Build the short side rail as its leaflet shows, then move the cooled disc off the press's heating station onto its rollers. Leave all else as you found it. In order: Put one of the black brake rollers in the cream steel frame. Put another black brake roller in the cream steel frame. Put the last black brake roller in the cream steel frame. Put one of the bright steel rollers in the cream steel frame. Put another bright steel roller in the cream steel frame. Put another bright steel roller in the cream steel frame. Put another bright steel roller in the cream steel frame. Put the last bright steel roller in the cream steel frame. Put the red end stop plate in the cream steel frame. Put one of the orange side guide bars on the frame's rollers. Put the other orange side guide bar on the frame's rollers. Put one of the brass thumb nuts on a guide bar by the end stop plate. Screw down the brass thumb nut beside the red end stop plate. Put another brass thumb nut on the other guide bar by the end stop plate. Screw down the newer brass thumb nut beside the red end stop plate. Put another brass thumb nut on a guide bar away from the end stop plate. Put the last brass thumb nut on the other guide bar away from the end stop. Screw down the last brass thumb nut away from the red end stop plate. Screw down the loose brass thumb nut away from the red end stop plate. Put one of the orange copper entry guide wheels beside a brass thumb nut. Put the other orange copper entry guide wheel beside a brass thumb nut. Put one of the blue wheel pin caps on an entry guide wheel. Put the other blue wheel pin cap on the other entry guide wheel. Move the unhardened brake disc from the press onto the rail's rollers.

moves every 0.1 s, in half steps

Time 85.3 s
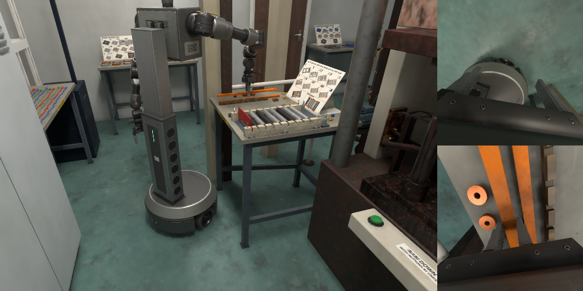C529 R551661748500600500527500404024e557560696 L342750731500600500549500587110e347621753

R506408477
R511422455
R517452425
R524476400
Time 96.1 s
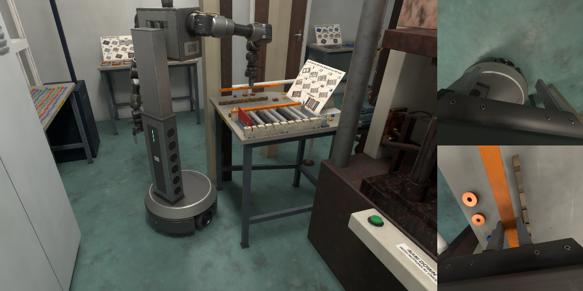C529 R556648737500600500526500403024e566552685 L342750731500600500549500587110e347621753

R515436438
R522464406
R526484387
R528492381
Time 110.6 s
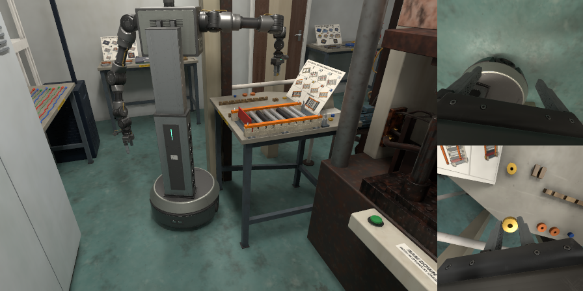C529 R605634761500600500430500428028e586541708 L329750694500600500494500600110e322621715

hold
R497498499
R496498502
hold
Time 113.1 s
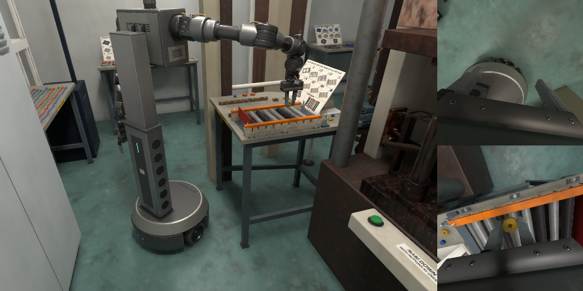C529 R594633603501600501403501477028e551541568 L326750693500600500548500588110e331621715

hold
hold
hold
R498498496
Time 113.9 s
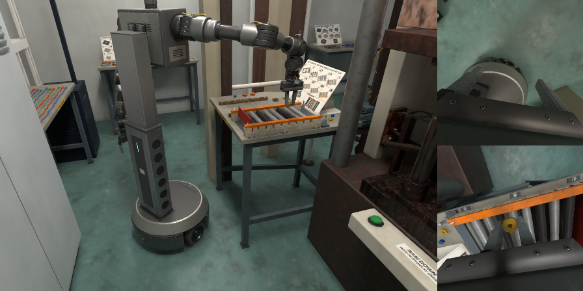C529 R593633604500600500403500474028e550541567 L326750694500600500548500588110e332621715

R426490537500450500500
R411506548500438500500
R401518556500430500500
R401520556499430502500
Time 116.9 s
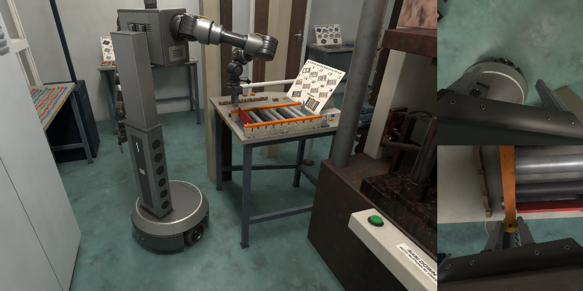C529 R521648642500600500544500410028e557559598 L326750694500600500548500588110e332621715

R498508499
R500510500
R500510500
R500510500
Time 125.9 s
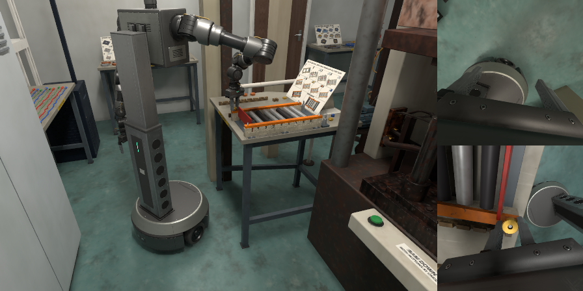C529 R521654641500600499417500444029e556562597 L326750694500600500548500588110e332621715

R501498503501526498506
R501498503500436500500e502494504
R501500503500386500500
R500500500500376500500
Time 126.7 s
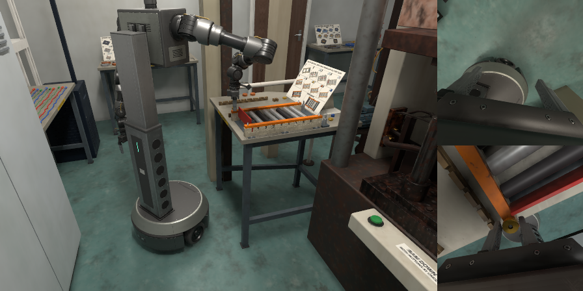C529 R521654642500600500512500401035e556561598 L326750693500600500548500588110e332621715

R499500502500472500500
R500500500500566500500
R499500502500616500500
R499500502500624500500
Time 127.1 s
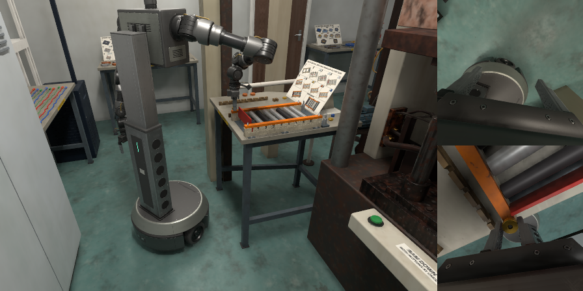C529 R521654641500600500490500400029e556562598 L326750694500600500548500588110e332621715

R499500502501624498500e502498501
R499500502501624498490
R499500502503626499500
R501500503503616499500
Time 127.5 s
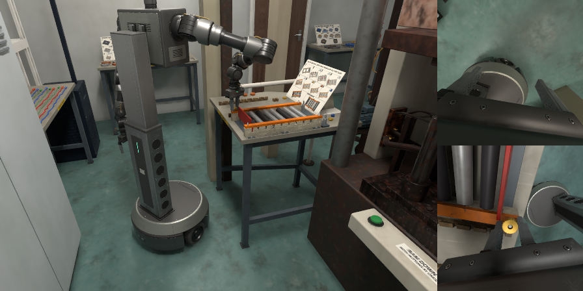C529 R521654641501600500417500445029e556562597 L326750694500600500548500588110e332621715

R501498503500574500500
R501498503500530500500
hold
hold
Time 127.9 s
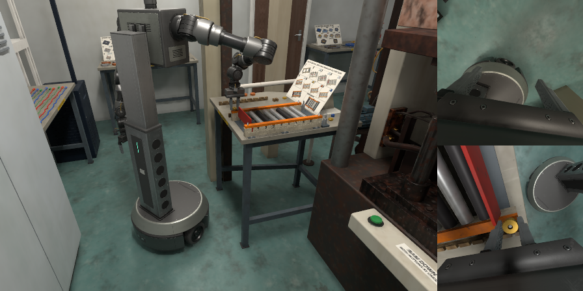C529 R521654641500600499403500476029e556562597 L326750694500600500548500588110e332621715

R501498503501450498510
R501498503500400500506e502494504
R501498503500376500500
R501500503500374500500
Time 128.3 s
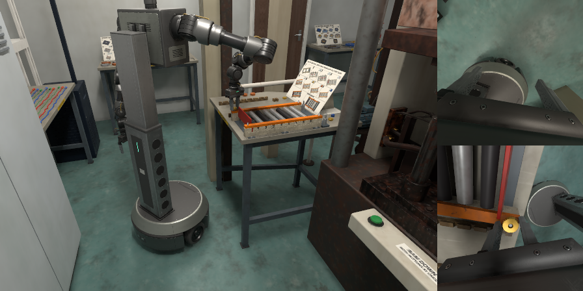C529 R521654642501600500431500428035e556561598 L326750694500600500548500588110e332621715

R500502500500376500500
R501500498500376500500
R501500498500374500500e502492504
R500500500500392500488
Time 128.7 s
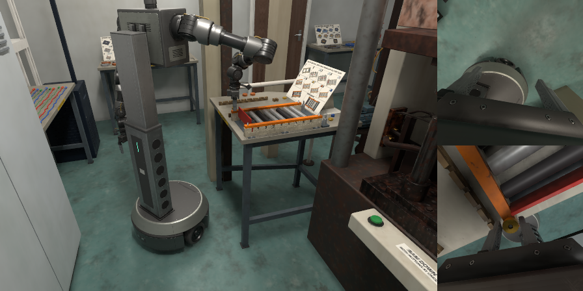C529 R521654642500600500513500401035e556561598 L326750693500600500548500588110e332621715

R499500502500474500500
R499500502500566500500
R499500502500612500500
R499500502500624500500
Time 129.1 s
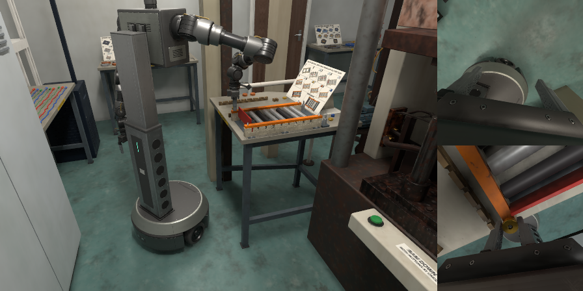C529 R521654641500600500491500400029e556561598 L326750694500600500548500588110e332621715

R499498502500626500490
R499498502501626498500e502498501
R499498502501624498500
R499498504500610500510
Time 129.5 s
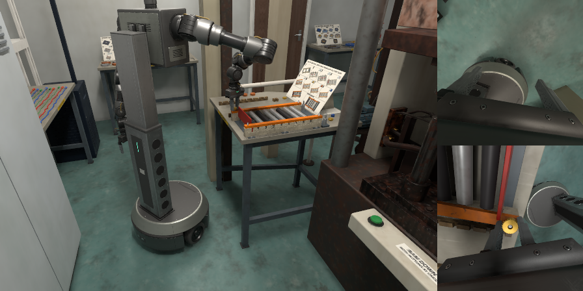C529 R521654641501600499417500444029e556562598 L326750694500600500548500588110e332621715

R499498504502528501506
R499498504503436499500
R501500503500386500500
R500500500498376499500e505494503
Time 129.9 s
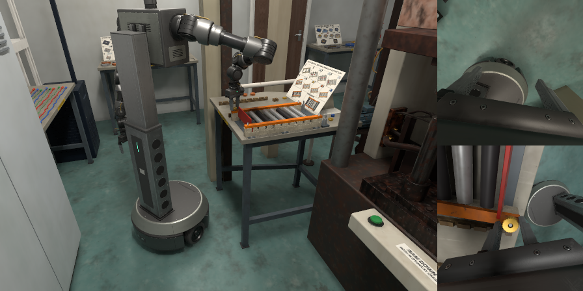C529 R521654642500600500431500428035e556562597 L326750694500600500548500588110e332621715

R501500498500376500500
R501500498500376500500
R500500500500376500500
R500500500500392500488
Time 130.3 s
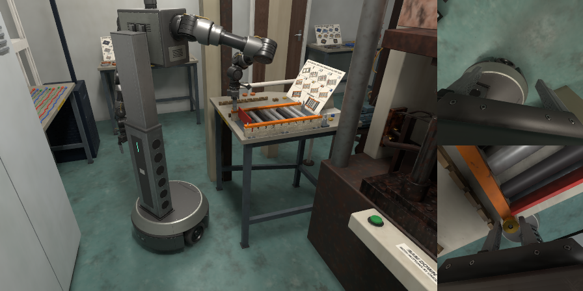C529 R521654642500600500513500401035e556561598 L326750694500600500548500588110e332621715

R500500500500474500500
R500500500500564500500e501498503
R499500502500614500500
R499500502500624500500
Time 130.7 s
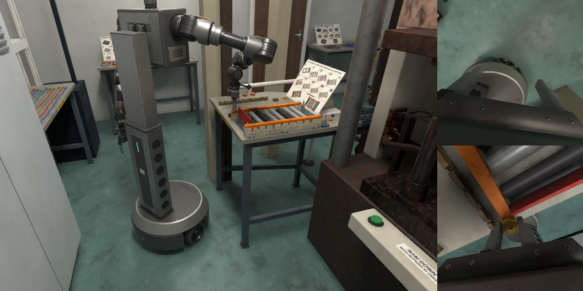C529 R521654641500600500491500400029e556561598 L326750694500600500548500588110e332621715

R499500502500624500500
R499500502501624498490e501500503
R499500502501626498500
R499500504500610500510
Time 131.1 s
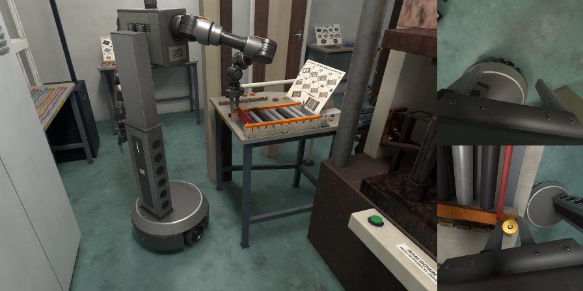C529 R521654641501600499417500445029e556562598 L326750694500600500548500588110e332621715

R499498504502526501506
R499498504502434501500
R500500500500386500500e502496501
R500500500500376500500
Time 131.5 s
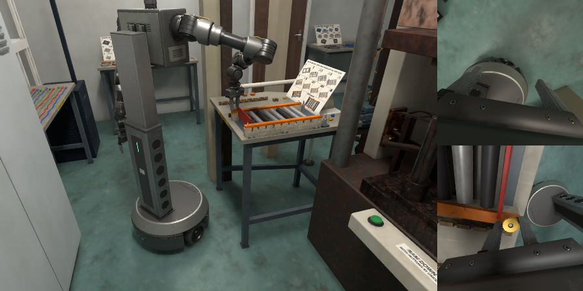C529 R521654642500600500431500428035e556562598 L326750694500600500548500588110e332621715

R500500500500376500500
R500500500500376500500
R501500498500376500500e501494503
R501500498500392500488
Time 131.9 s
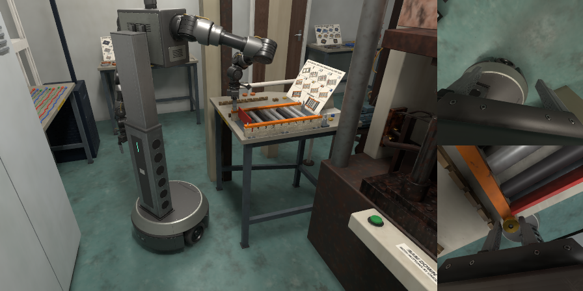C529 R521654642500600500512500401035e556561598 L326750694500600500548500588110e332621715

R500500500500474500500
R500500500500566500500
R499500502501612498500
R499500502501624498500
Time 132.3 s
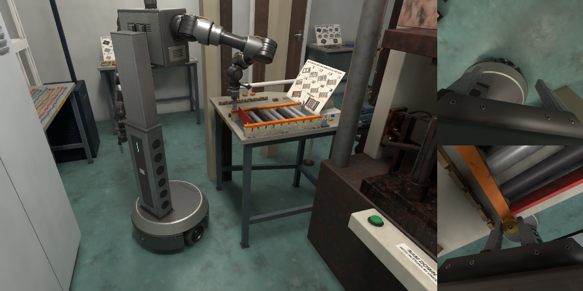C529 R521654641501600500491500400029e556562598 L326750694500600500548500588110e332621715

R499500502500626500500e501500503
R499500502502626501490
R498500503503624499500
R499500504503614499500
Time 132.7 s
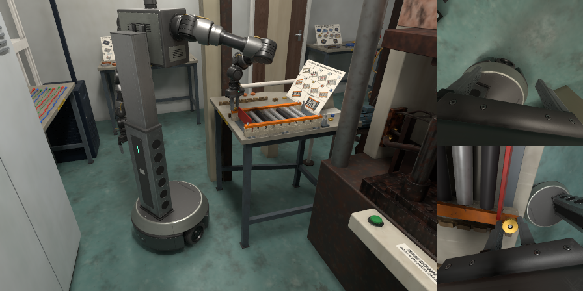C529 R521654641501600500417500444029e556562597 L326750694500600500548500588110e332621715

R499500504500576500500
R499500504500530500500
hold
hold
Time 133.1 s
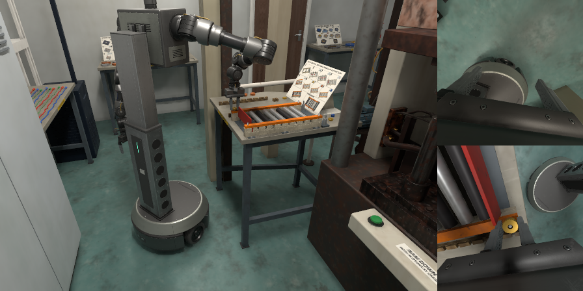C529 R521654641500600499403500475029e556562598 L326750694500600500548500588110e332621715

hold
hold
R500500500500500500500
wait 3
R500500500
hold
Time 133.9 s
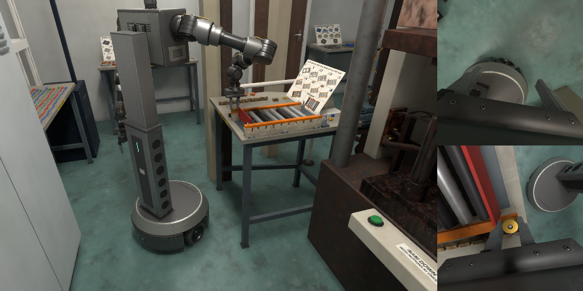C529 R521654641501600499403500475029e556562597 L326750694500600500548500588110e332621715

hold
hold
R501500503502450501510
R501500503502400501506
R499500504500378500500
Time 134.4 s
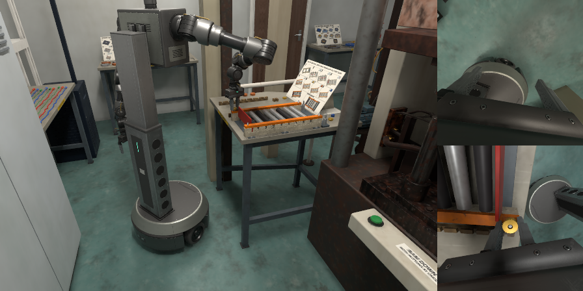C529 R521654641500600500423500436029e555562597 L326750694500600500548500588110e332621715

R499500504500376500500
R501500503500378500500e502494504
R499500502500376500500
R499500502500376500500
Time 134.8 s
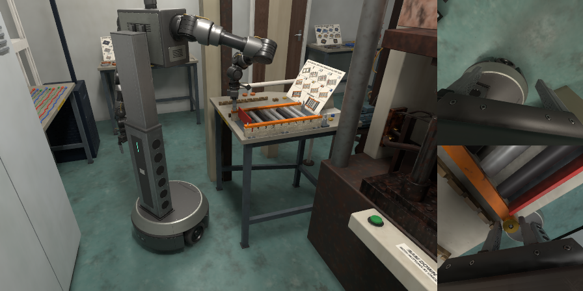C529 R521654642501600500501500400035e556562598 L326750694500600500548500588110e332621715

R498500499500392500488
R501500498500474500500
R502500501500564500500
R502500501500612500500
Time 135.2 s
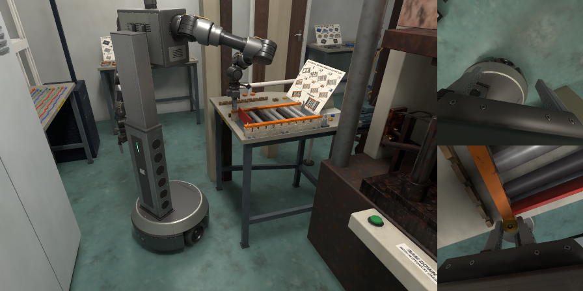C529 R521654642501600500503500400029e556562597 L326750694500600500548500588110e332621715

R502500501500624500492e502496501
R502500501501628498500
R502498501501626498500
R502498501503626499500
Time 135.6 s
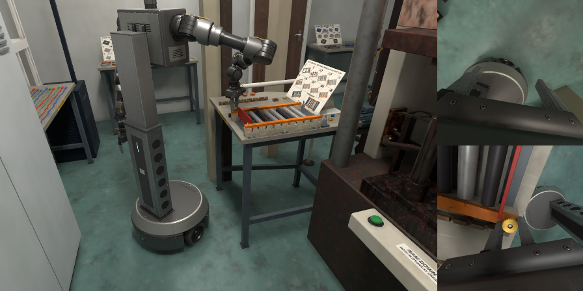C529 R521654641500600500423500436029e556563598 L326750694500600500548500588110e332621715

R502498501503608499510
R502498501500524500506
R502498501500436500500e502494504
R500500500500386500500
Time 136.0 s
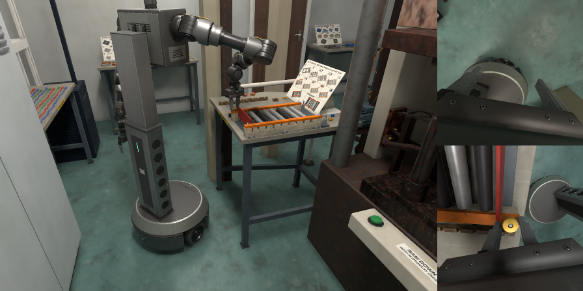C529 R521654642500600500423500436035e555563597 L326750694500600500548500588110e332621715

R500500500500376500500
R498500499500376500500
R498500499500378500500
R500500500500378500500e502494504
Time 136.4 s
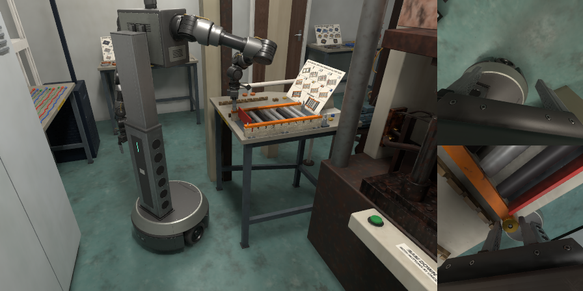C529 R521654642500600500502500400035e555563597 L326750694500600500548500588110e332621715

R500500500500392500488
R500500500500474500500
R500500500500564500500
R500500500500614500500
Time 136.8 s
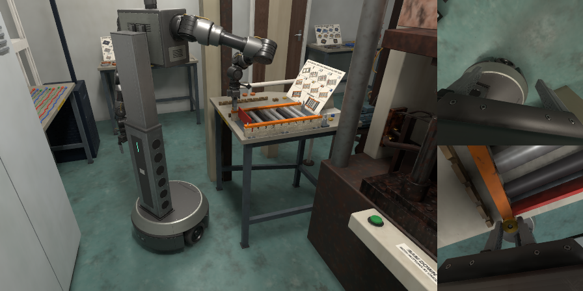C529 R521654642500600500502500400029e556562597 L326750694500600500548500588110e332621715

R499500502501624498500
R499500502501624498500e501498503
R499500502500624500491
R501500503502624501500
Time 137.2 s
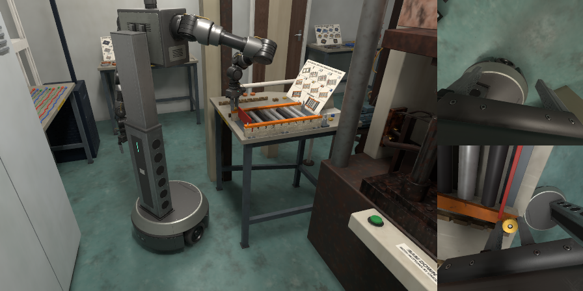C529 R521654641501600499424500435029e556562598 L326750694500600500548500588110e332621715

R501500503503610499510
R501500503500528500506
R501500503500436500500
R500500500500386500500e503492502
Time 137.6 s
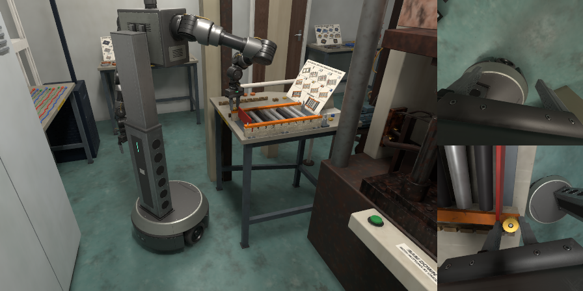C529 R521654642500600500423500436035e555563597 L326750694500600500548500588110e332621715

R500500500500376500500
R500498500500376500500
R498500499500376500500
R501500498500376500500
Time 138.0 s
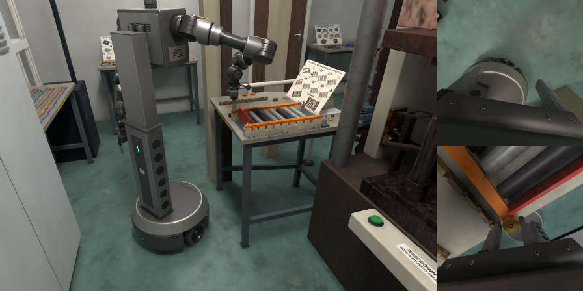C529 R521654642500600500502500400035e556562597 L326750694500600500548500588110e332621715

R500500500500394500488
R500500500500474500500
R500500500500564500500
R500500500500614500500e501498503
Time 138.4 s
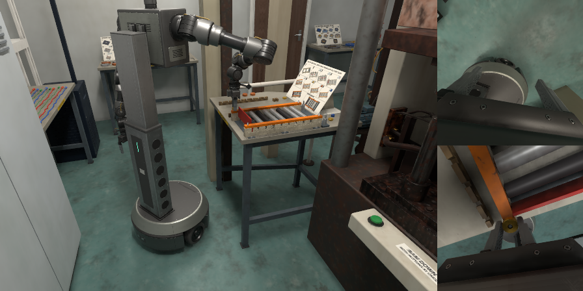C529 R521654642500600500502500400029e555562597 L326750694500600500548500588110e332621715

R499500502500626500500
R499500502501624498491
R499500502501624498500
R501500503501624498500
